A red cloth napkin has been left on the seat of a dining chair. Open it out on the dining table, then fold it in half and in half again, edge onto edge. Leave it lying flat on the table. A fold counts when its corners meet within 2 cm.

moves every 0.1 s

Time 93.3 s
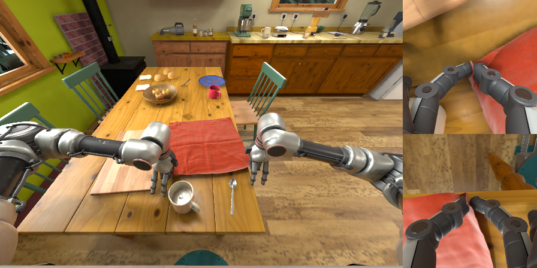C545 R556633333500600500503500400000t500493645i523577646m500507648r477577646e631583292 L464633323500600500538500593000t500510646i523413641m500496648r477422645e379569311 E500545

R501500494t500500496i500517490m500493493r500517490 L498500494t500498496i500489492m500504494r500486492
R501500493t500487499i500517490m500511498r500517490 L498500493t500511499m500485499r500486492
R501500493t500484500i500513491m500515499r500513491 L497500493t500512500m500482500r500484489
R501500493t500484501i500511491m500516500r500511491 L497500493t500513501m500482501r500486490
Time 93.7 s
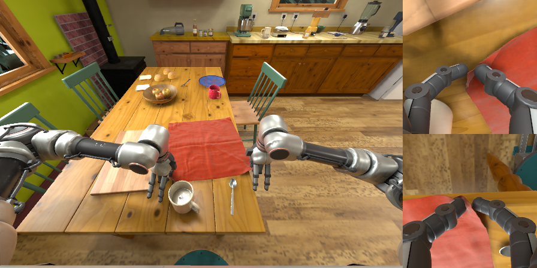C545 R556633330500600500503500400012t500484644i523594636m500514646r477594636e632583291 L463633320500600501538499593013t500517644i523403634m500486646r477407636e378569310 E500545

R502500493t500492501i500508493m500508501r500508493 L497500493t500507501i500496496m500492501
R503499493t500498500i500505496m500502500r500505496 L496501492t500502500i500496496m500498500
R504499493 L495501491
R505499492m500499500 L494500490i500498498
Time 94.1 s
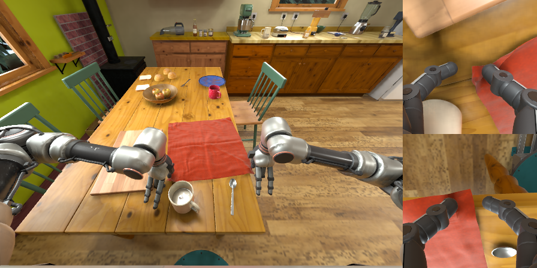C545 R557632327500600500503500400027t500477645i523602629m500522646r477602629e634582289 L462633317500600501538499593027t500523645i523402634m500478647r477397629e376570309 E500545

R505498492i500501500r500501500 L494500491e495517491
L497500495e497521492
Le499512496
R500500500
